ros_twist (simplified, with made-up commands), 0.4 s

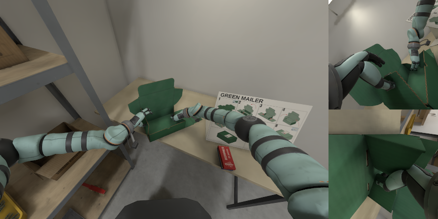R 648 -97 25, 74 26 -62, -45 88 -16, 0, tips 18 35 102, 18 45 105, 3 39 104. L 513 65 163, 55 -39 -74, -60 44 -67, 59, tips 12 -4 105, 17 -76 106, 3 -76 105. Base. Head -3 39. Camera 129 -1 613, 71 -4 -71, -5 -100 1

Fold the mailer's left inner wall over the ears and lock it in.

right_twist: {linear: {x: 0.000, y: 0.000, z: 0.000}, angular: {x: 0.00, y: 0.00, z: 0.00}}
right_gripper: {position: 0.000}
right_thumb: {thumb_x: 0.000, thumb_y: 0.000, thumb_z: 0.000}
right_index: {index_x: 0.000, index_y: 0.000, index_z: 0.000}
right_middle: {middle_x: 0.000, middle_y: 0.000, middle_z: 0.000}
left_twist: {linear: {x: 0.042, y: -0.097, z: -0.063}, angular: {x: 0.00, y: 0.00, z: -0.34}}
left_gripper: {position: 0.059}
left_thumb: {thumb_x: 0.000, thumb_y: 0.000, thumb_z: 0.000}
left_index: {index_x: 0.000, index_y: 0.000, index_z: 0.000}
left_middle: {middle_x: 0.000, middle_y: 0.000, middle_z: 0.000}
cmd_vel: {linear: {x: 0.000, y: 0.000}, angular: {z: 0.000}}
head: {pan: 0.00, tilt: 0.00}
